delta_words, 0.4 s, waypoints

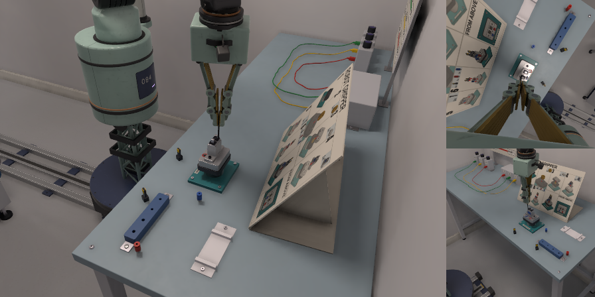R 0 455 720, 0 100 6, -100 -1 7, 3. Camera 629, 1 61 79, 100 -2 0

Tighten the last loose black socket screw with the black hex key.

R down 1 cw 23 close 3
